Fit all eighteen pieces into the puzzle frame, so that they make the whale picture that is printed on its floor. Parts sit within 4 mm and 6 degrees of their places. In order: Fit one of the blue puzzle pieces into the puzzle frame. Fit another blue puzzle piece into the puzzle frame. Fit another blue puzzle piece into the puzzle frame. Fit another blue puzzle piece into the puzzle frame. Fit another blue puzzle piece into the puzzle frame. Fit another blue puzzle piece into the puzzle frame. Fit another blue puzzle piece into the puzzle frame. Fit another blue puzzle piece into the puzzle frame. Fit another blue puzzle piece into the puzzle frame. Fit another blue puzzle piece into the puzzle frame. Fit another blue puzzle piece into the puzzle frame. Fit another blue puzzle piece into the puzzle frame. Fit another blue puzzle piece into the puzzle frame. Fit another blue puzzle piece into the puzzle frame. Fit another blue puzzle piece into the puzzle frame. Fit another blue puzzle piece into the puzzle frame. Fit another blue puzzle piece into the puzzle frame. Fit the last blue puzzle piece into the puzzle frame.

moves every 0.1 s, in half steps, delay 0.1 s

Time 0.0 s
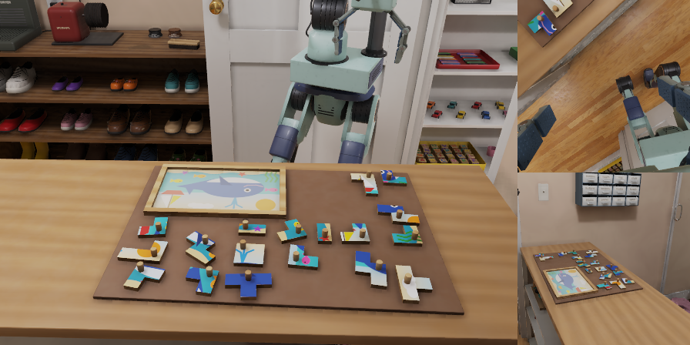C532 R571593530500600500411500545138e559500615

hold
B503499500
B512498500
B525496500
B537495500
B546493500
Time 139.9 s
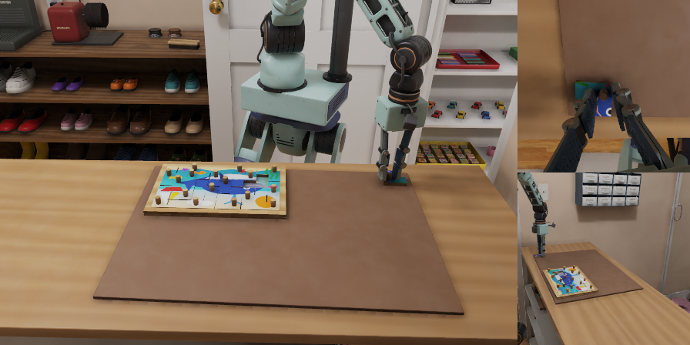C532 R581645480501600500402501479024e531516523

hold
hold
hold
hold
hold
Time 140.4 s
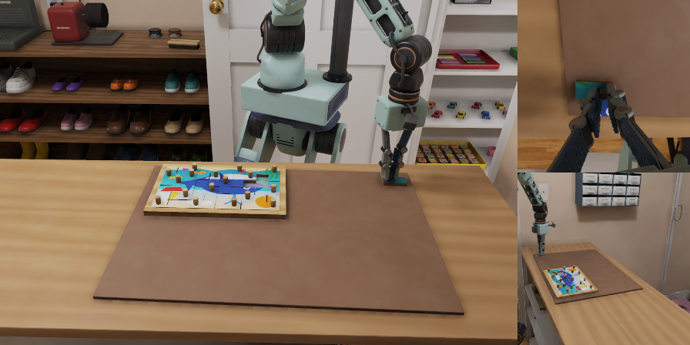C532 R581644480501600500402501479011e531515523

R500498500
R500484500
R499468498
R494458500500496500500
R483456499500488500500
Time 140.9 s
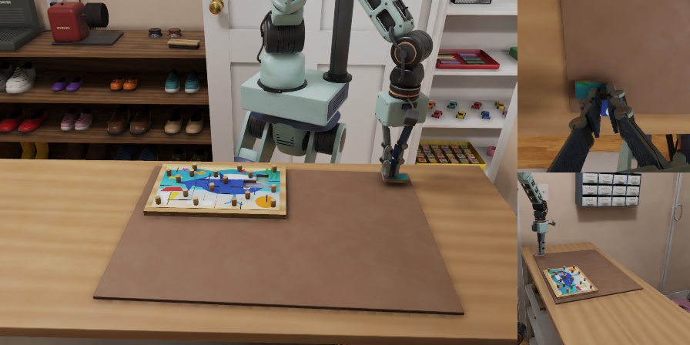C532 R581640480501600500402501479010e529513526

R454466495500472500500
R421480492501452502500
R396492490501438502500
R385498489501430502500
R379500489500426500500e435492520
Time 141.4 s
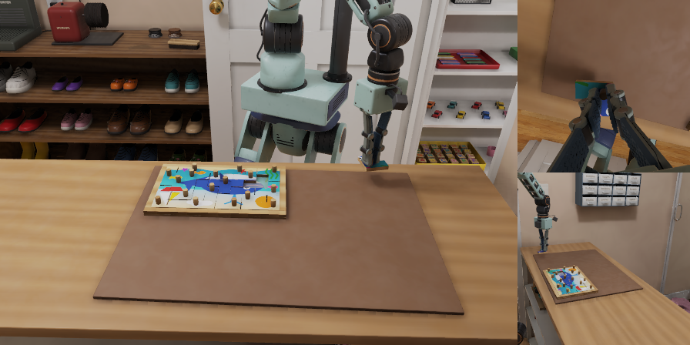C532 R561633479500600500419500442010e516509534

R379502489501424502500e435496520
R376502489500424503500e438498520
R380500487498424501500e440502520
R379500489500424500500
R380502487501426502500
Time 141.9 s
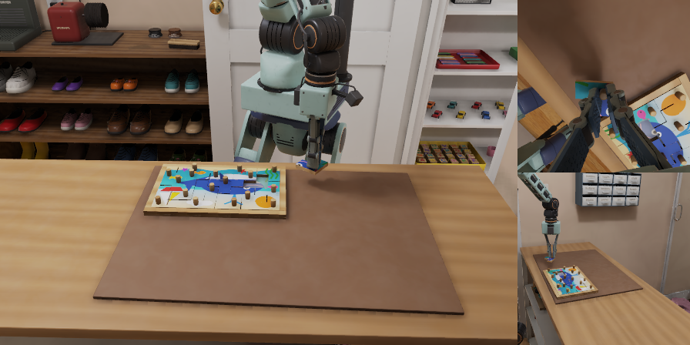C532 R532633476501600499470499405010e502508539

R393502490500434503500
R408508492498442501500
R444520493498464501500
R476532497501484502500
R493530498
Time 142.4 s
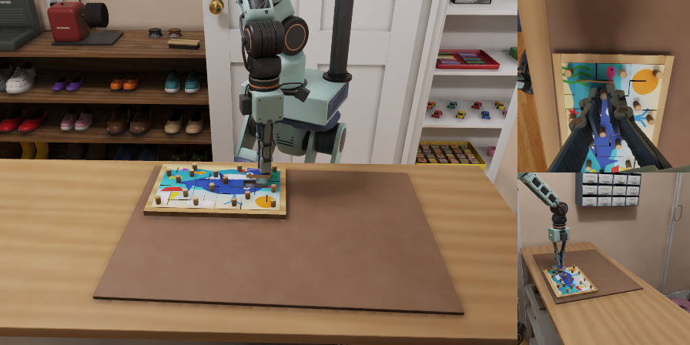C532 R505636473501600499526499403010e486513540

R500518500
R501508502
R500502500
hold
hold
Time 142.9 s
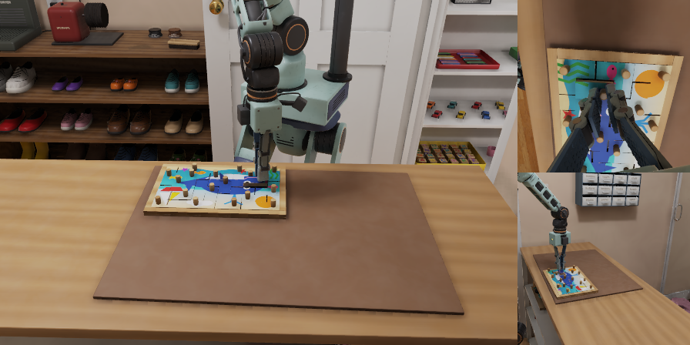C532 R505640473500600500527499404010e486514539

R500502500
R500506500
R500510500
R500512500
R500512500
R501510502
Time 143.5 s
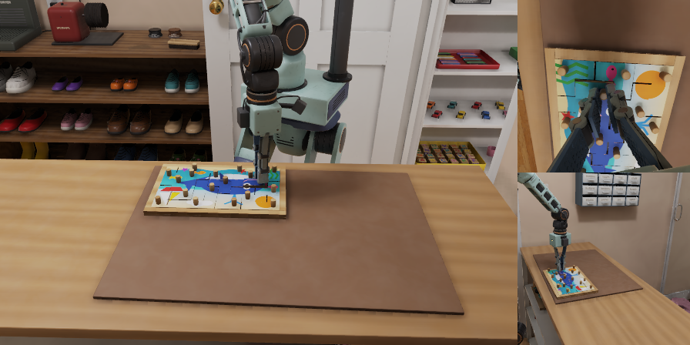C532 R505642473501600500527500404010e485514537

hold
R500502500
hold
hold
R500502500500500500514
hold
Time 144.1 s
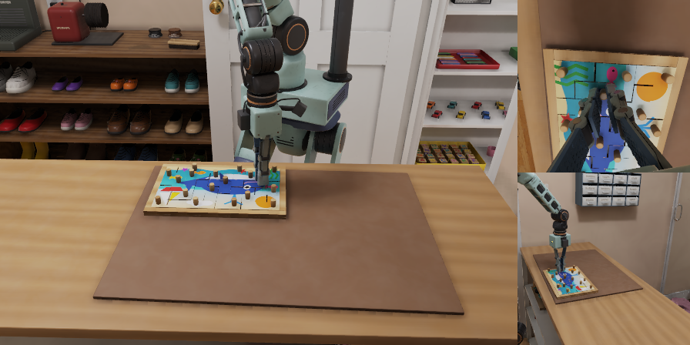C532 R505643474501600500527500404012e485515537

hold
hold
R500490500
R500470500
R500446503
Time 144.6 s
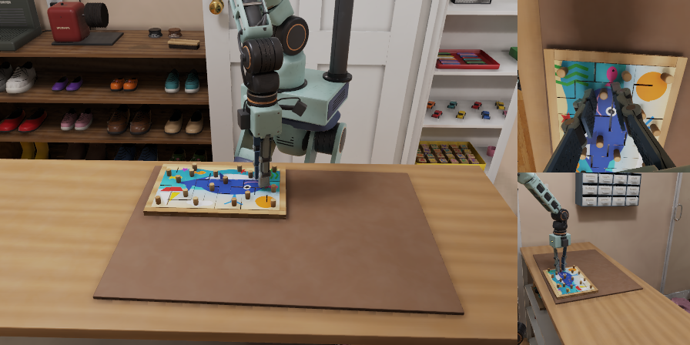C532 R505642474501600500527500404024e485515537

R501426510
R503410519
R505400527
R506404532e557464575
R505414530
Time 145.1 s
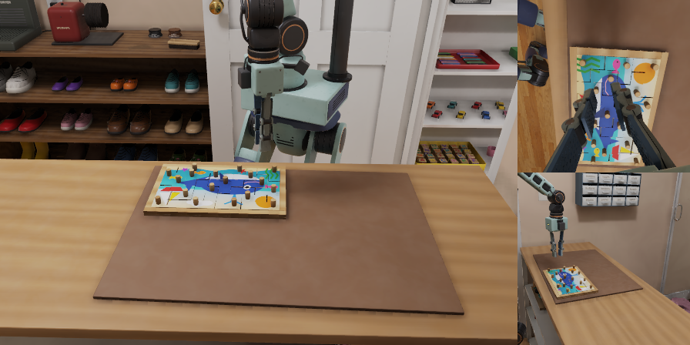C532 R505619478500600499527499404024e495505552

R504432523502500499500
R505454515
R502476506
R500492503
hold
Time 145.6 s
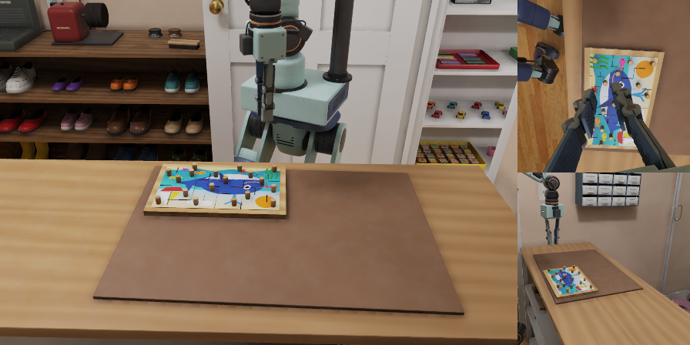C532 R506605482500600499527499404024e510500564

hold
hold
hold
hold
hold
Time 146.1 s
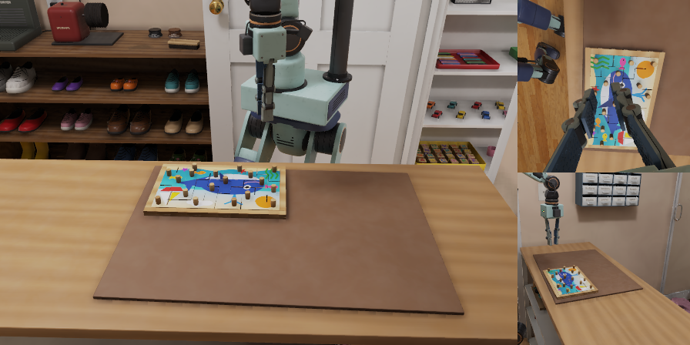C532 R506605482500600499527499404024e510500563

hold
hold
hold
hold
hold
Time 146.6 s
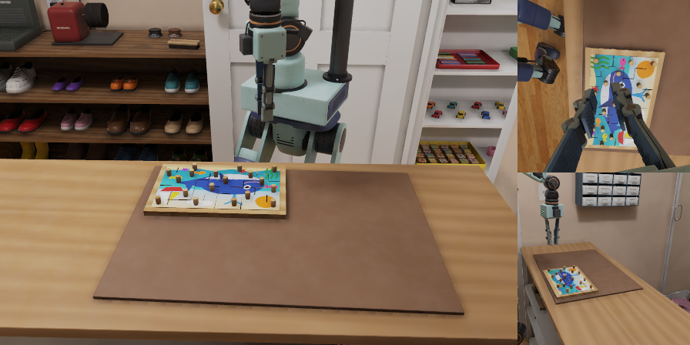C532 R506605482500600499527499404024e510500563

done
